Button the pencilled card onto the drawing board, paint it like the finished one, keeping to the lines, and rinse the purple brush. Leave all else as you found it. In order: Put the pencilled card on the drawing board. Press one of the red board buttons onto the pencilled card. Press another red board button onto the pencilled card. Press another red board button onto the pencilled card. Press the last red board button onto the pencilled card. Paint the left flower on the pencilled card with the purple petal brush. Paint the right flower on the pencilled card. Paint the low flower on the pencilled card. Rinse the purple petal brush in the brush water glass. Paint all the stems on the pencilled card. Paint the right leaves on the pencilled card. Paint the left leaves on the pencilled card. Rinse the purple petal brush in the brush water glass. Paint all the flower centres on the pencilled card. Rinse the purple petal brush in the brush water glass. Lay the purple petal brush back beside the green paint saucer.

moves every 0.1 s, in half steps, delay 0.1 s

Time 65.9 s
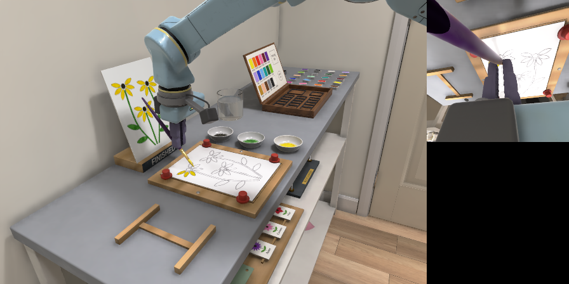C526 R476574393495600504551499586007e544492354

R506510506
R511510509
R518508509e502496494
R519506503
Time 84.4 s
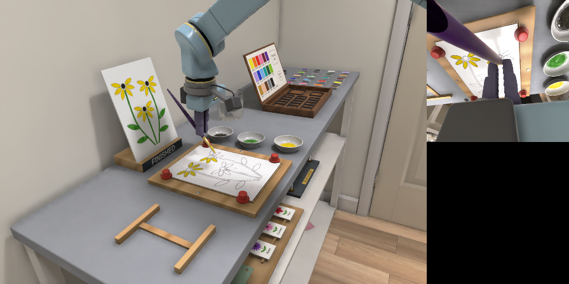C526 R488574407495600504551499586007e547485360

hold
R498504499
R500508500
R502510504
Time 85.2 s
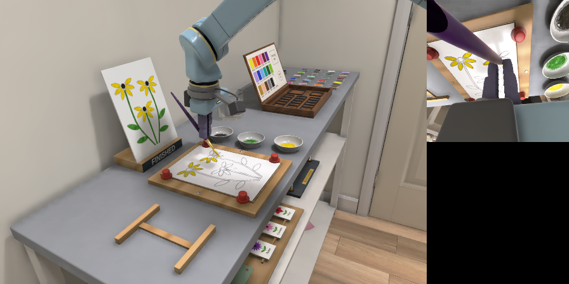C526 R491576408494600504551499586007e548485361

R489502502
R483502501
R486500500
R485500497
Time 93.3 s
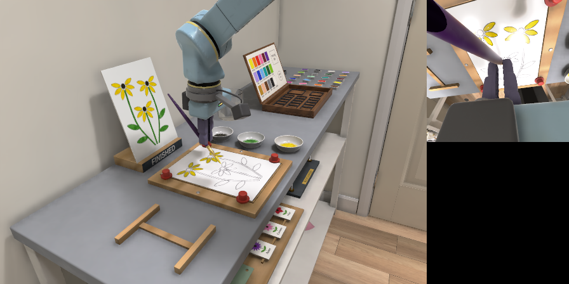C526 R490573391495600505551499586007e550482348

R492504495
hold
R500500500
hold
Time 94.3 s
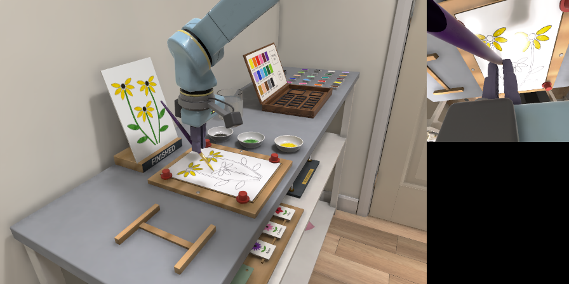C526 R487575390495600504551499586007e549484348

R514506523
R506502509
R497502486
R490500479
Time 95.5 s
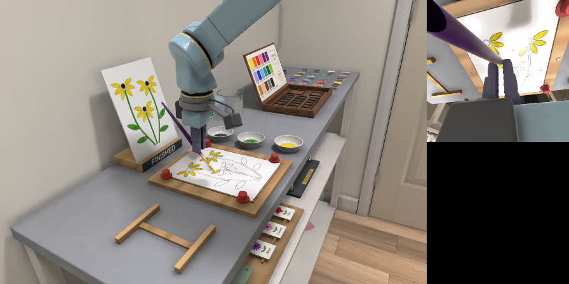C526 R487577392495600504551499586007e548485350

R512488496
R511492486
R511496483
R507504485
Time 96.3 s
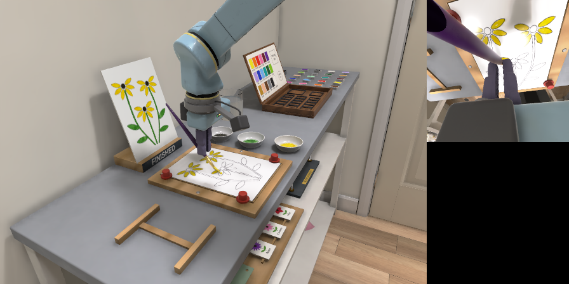C526 R489576387495600505551499586007e550483347

R510502511e500498500
R512500518
R507500514
R501498520
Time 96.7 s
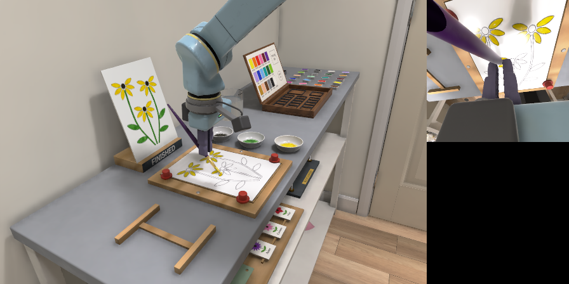C526 R491577389495600504551499586007e550483347

R499500521
R493500503
R489500483
R489500476
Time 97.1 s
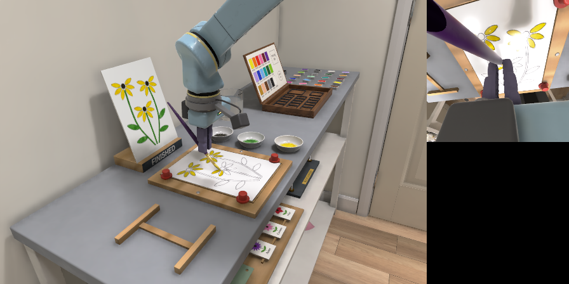C526 R489576390495600504551499586007e549483348

R494500480
R503494485
R512488493
R520490513
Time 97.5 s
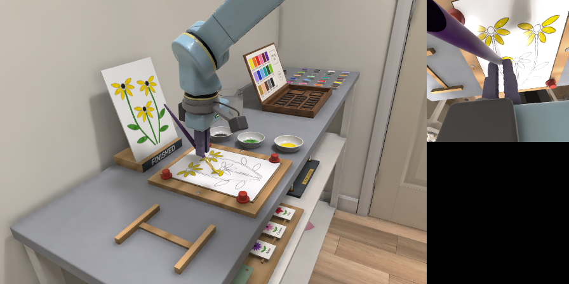C526 R489576387495600505551499586007e550483346

R526496526
R519504519
R506508499
R502510482
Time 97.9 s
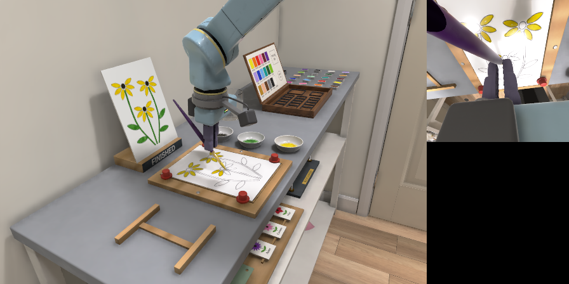C526 R493576390495600504551499586007e551480348

R505508477
R501502491
R493500510
R492500516
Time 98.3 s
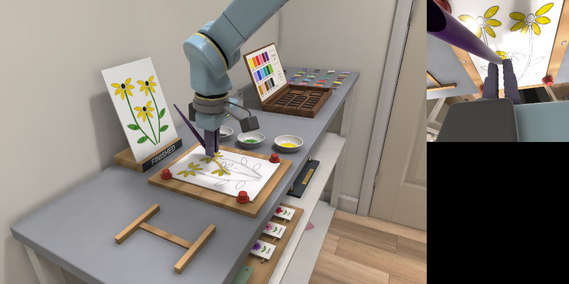C526 R494576388495600505551499586007e552480346

R492500512
R495500516
R496502521
R500500507
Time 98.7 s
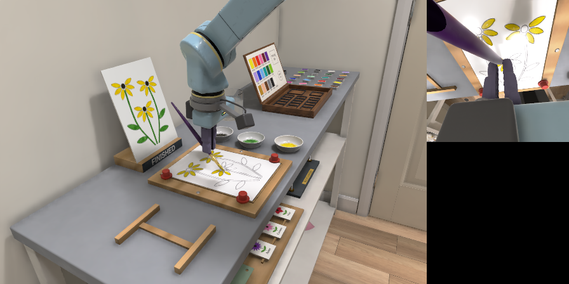C526 R492576391495600504551499586007e550481349

R506500487
R510500478
R511500479e507494478
R508492484
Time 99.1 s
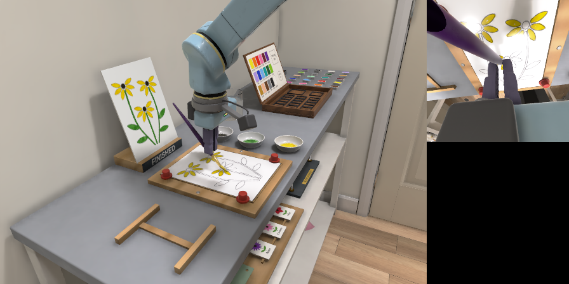C526 R494577389495600505551499586007e551480347

R504486491
R504490498
hold
hold
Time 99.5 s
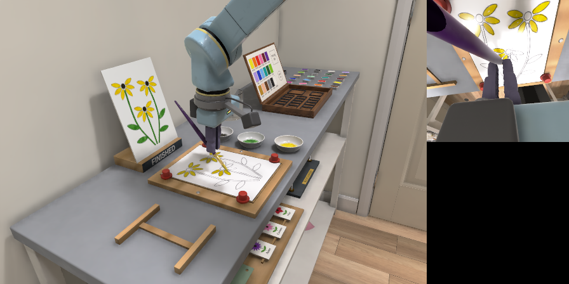C526 R495575387495600505551499586007e552479345

hold
R509494508
R523486520
R546480539
R564480556
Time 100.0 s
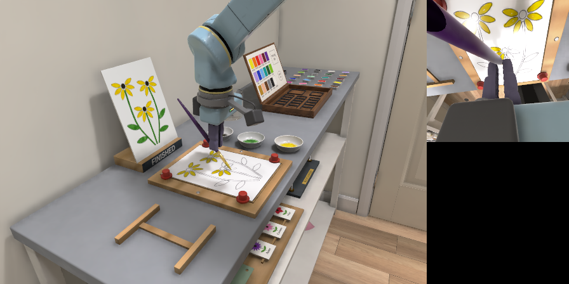C526 R498573390495600504551499586007e555475348

R580486568
R588492574e530464546
R593496577e529468550
R590502578e528472556
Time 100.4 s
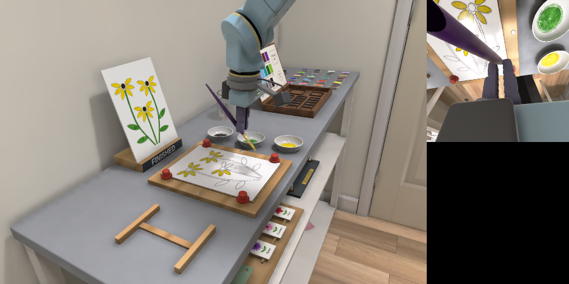C526 R515570405494600504551499586007e562467359

R581512569e521482556
R568522556e511492553
R543534537e498506539
R517538518
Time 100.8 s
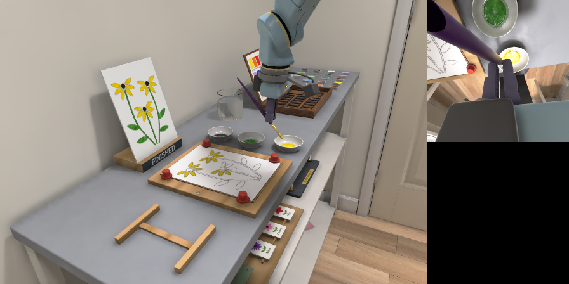C526 R530573418494600504551499586007e564464368

R501532506
R498518503
R495506504
R493494503
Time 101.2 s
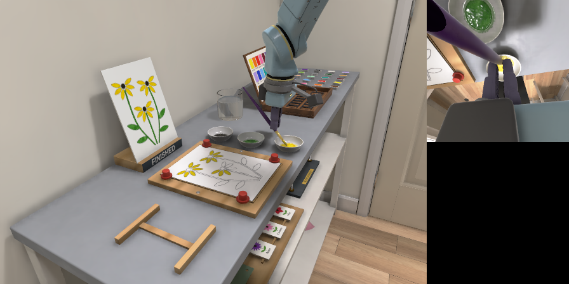C526 R532579421495600504551499586007e562467372

R493474500
R488460490
R466460471
R442470453
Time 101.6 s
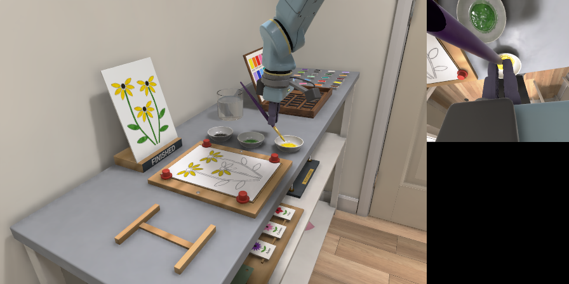C526 R530574420495600505551499586007e563465370

R420482439
R410494432e470528443
R404502428e465538444
R405508429e465544451
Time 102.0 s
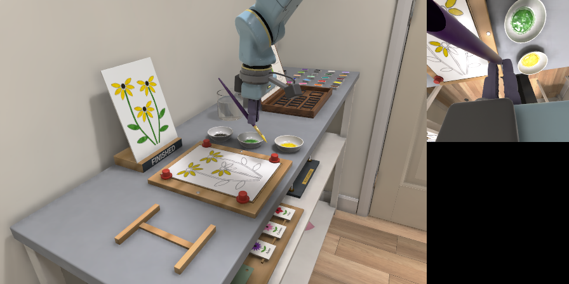C526 R515570408495600505551499586007e560468359

R420514443
R435516453
R459514468
R479512484
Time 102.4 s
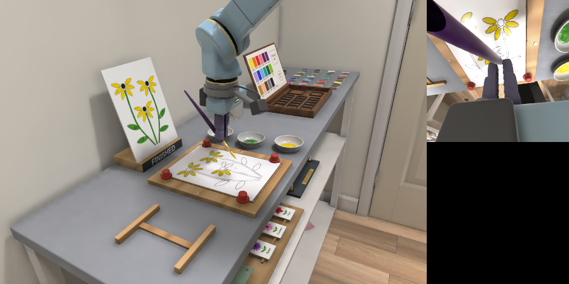C526 R496573394495600505551499586007e553478349

hold
R497502501
hold
R500500500
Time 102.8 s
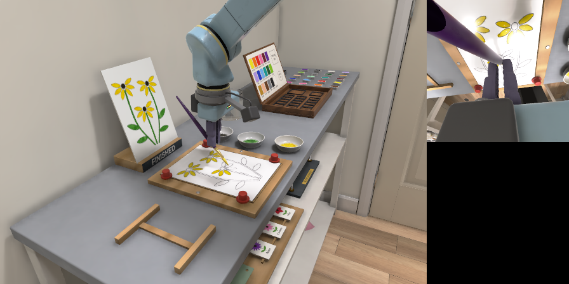C526 R495574393495600504551499586007e552479349

hold
R500502500
R500506500
R502510504
R507512507
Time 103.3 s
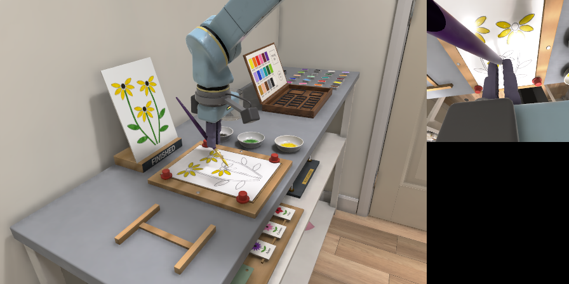C526 R495575393495600505551499586007e552479349

R517508506
R521506504
R506502502
R488502500
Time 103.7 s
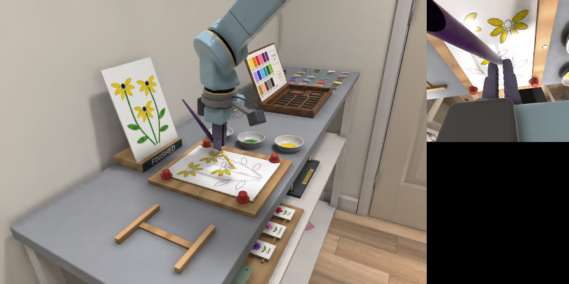C526 R498576394494600504551499586007e552479350

R486500500
R487500501
R482500498
R480500494
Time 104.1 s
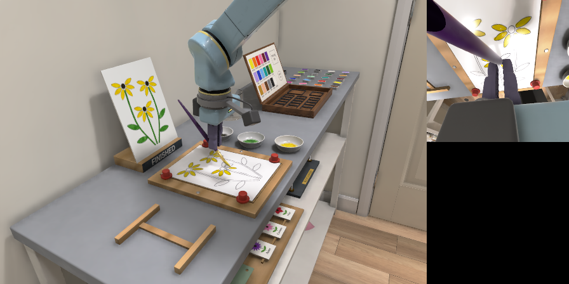C526 R495576394495600505551499586007e551480350

R493500496
R512500500
R523500501
R524498499
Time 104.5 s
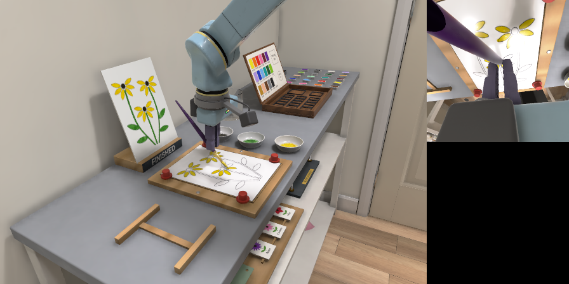C526 R496577394495600504551499586007e551480350

R517492499
R507488500
R490490508
R476498515
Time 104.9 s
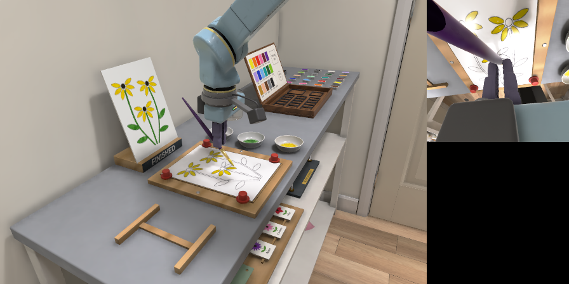C526 R498575394495600505551499586007e553478350

R480506516
R498510511
R509508515
R510506521e497502508
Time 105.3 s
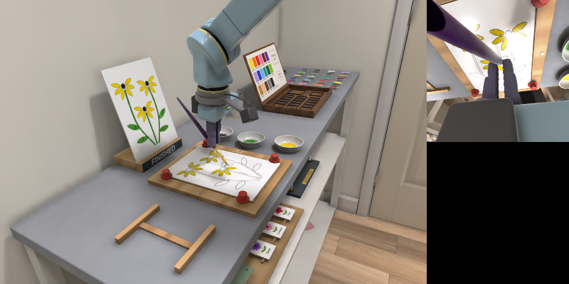C526 R495576397495600504551499586007e551480352

R505502508
R497500486
R491500480
R488500485
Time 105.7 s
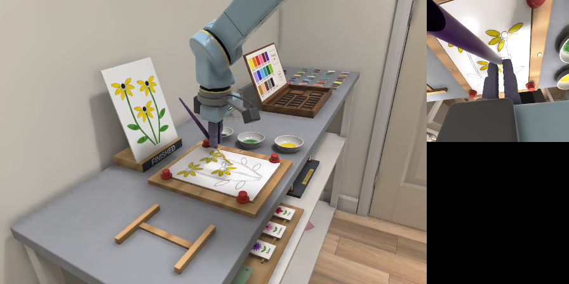C526 R495576396495600505551499586007e551481352

R483500489
R483500494
R494502506
R510502518
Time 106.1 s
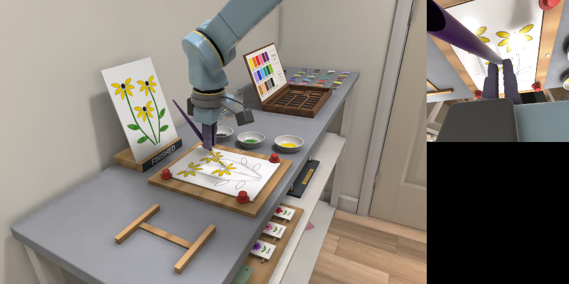C526 R492576395495600505551499586007e550482351

R516500520
R516498513
R515492503
R509488497
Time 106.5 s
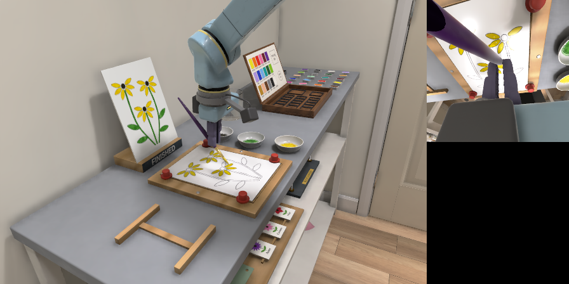C526 R496576398495600504551499586007e551480353

R488490492
R468498494
R476506501
R493508510
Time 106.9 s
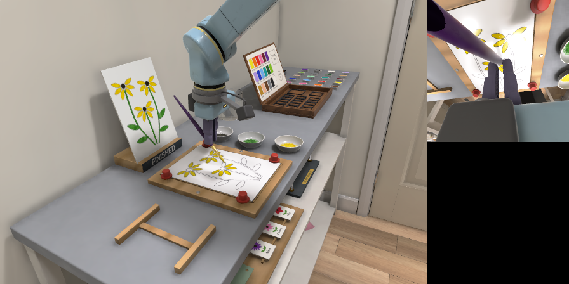C526 R492575397495600505551499586007e550481353

R504508519
R502506523
R496504509
R491500492
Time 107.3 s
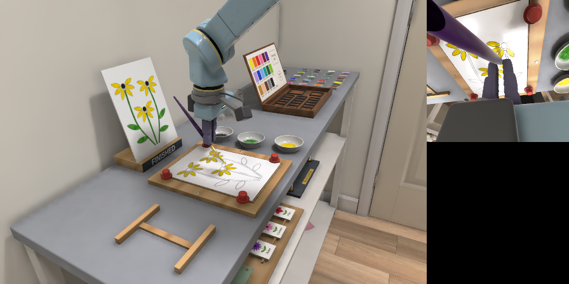C526 R492576401495600504551499586007e549483355

R490500482
R492500483
R495500482
R498500482
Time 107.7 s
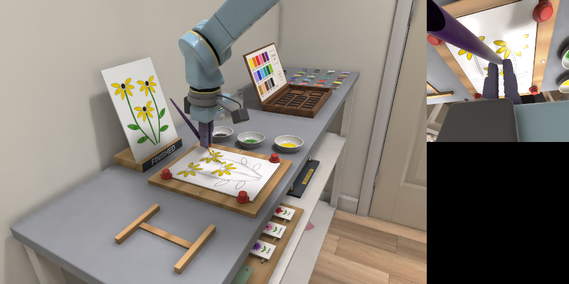C526 R491577397495600505551499586007e549483354

R508500495
R515500514e502496501
R513500525
R505500522
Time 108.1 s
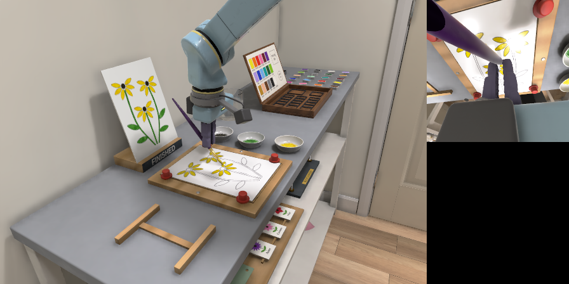C526 R492577398495600504551499586007e549483353

R503492514
R502486504
hold
hold
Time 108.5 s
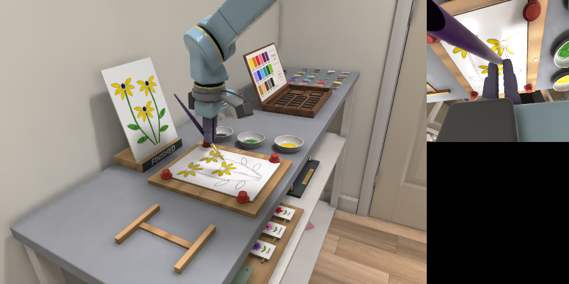C526 R493575400494600504551499586007e550482354

hold
R501488503
R502476508503500502500
R509458527506502509500
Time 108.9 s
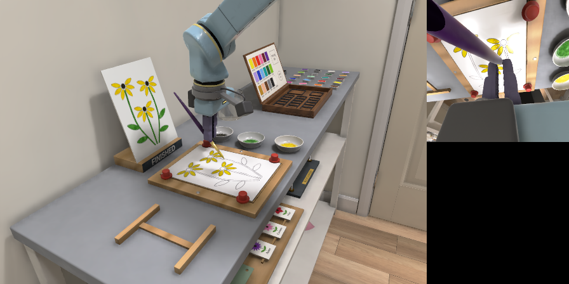C526 R493573401494600505551499586007e550481354

R517446547512504515500
R529440573519506522500
R534442594525508528500
R540446607524510532500
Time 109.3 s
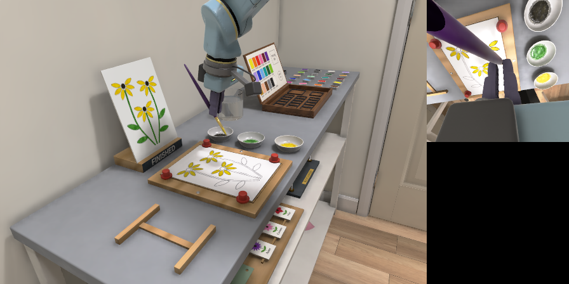C526 R498560416479596518555496583007e558470357

R540454607526510534500e549452546
R533468588522508529500e542462549
R525480568516504523500e539470554
R520484561514504519500e539474561
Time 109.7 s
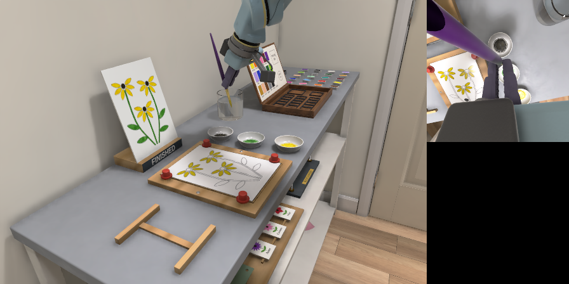C526 R504553434462587533560496580007e566462366

R521486556514504519500e547474571
R519490548511504517500
R517496537507502512500
R513498532506502509500
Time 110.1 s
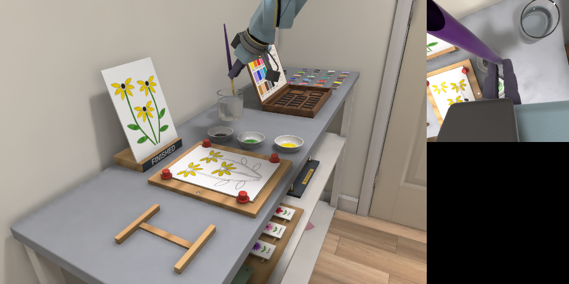C526 R509551446452578542563497578007e578456384

R513496532506502509500
R513494532506502509500e548498569
R513494532507502512500e543502562
R512498534507502512500
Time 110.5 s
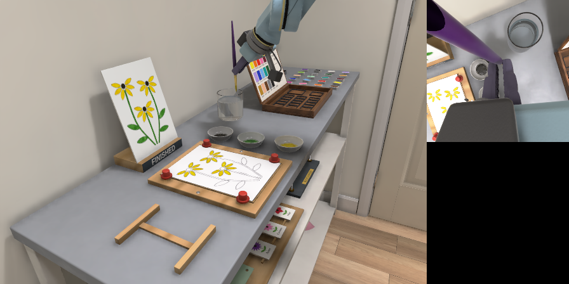C526 R512550453448572546564497576007e588456399

R520504551507502512500e537514564
R527510568508502513500e542522575
R523512556507502512500e534522562
R512510529505500508500e519516536
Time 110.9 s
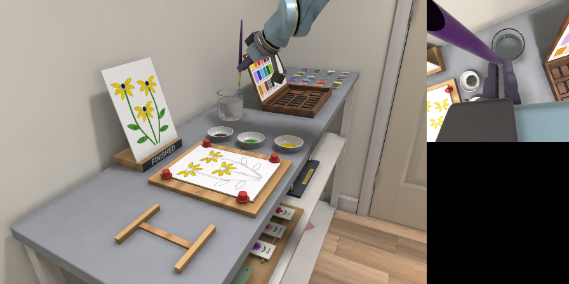C526 R516552464444565550566499575007e593458410

R503508509
hold
hold
hold
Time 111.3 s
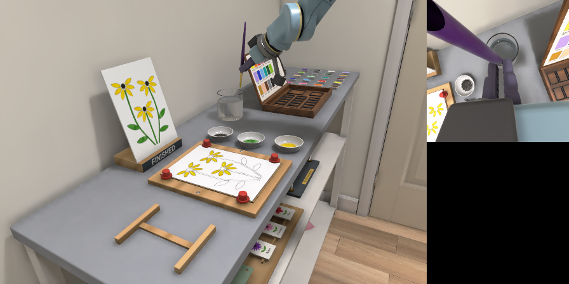C526 R516553466442563551565499576007e596461415

R488500511
R473502523
R463514531
R465524532
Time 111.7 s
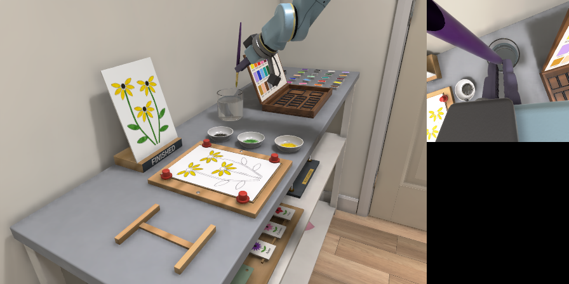C526 R512554470442564551565499576007e592464416

R477542521
R489554510
R498550503
R497538501
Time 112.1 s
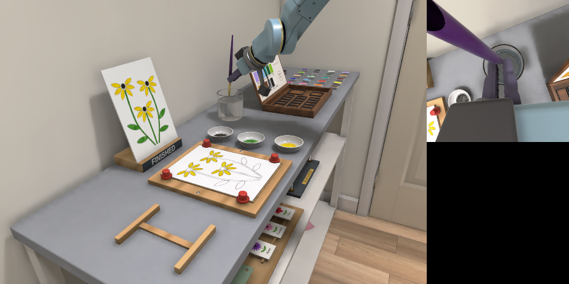C526 R508563473442564551565499576007e588470420

R483528496
R474524493
R496514483
R529504481
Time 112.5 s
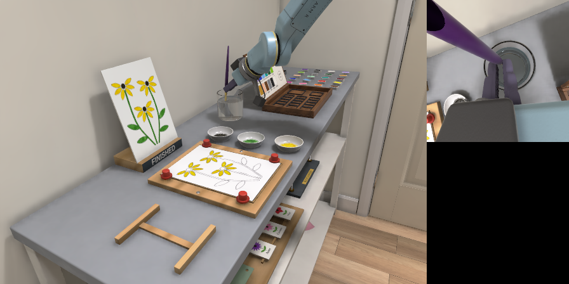C526 R506569471442564551565499576007e585475423

R538498503
R526500529
R498500537
R471498526
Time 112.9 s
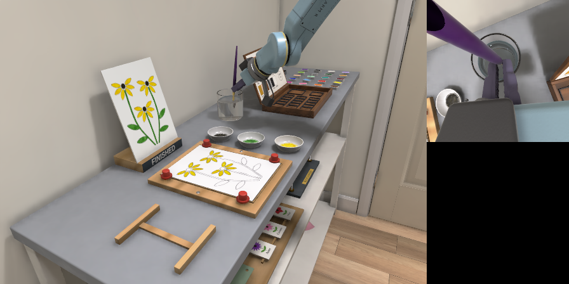C526 R510569475442564551565499576007e589475426

R463500498e473510490
R474502471e478500483
R501498462e499488487
R527498472
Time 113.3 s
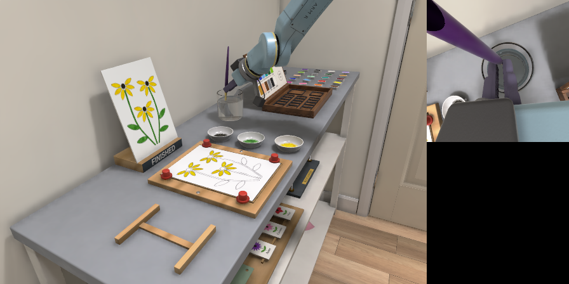C526 R505569472442564551565499576007e585476424

R538500503
R528500530
R498500537
R471500526
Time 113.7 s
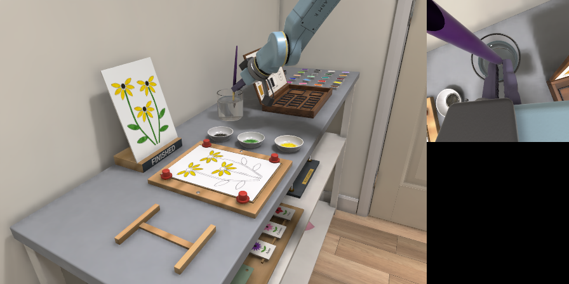C526 R511569474442564551566499576007e589474426

R462502497
R474500471
R502498463
R529500474
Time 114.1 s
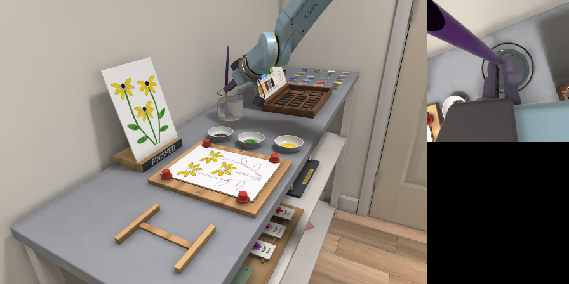C526 R505569472442563551565499576007e584476424

R538500503
R526500529
R498500537
R471500526
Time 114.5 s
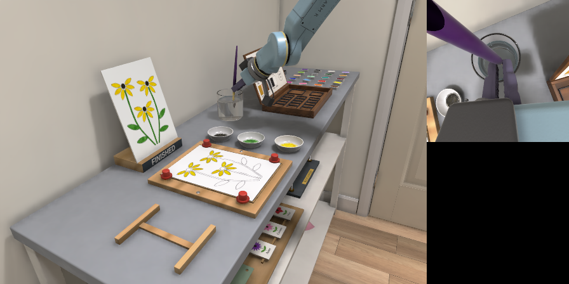C526 R511569474442564551566499576007e589474425

R462500497
R474500471
R502498463e500488488
R529500474e524484504
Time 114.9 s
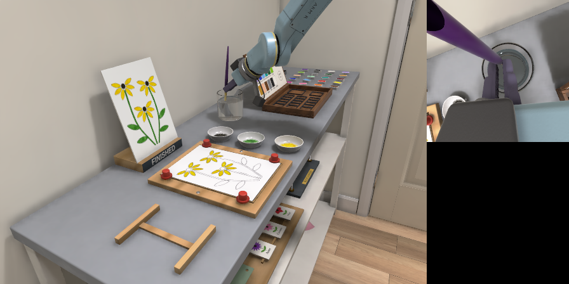C526 R505569472442563551565499576007e584476423

R538500503
R528500527
R498502537
R470500528
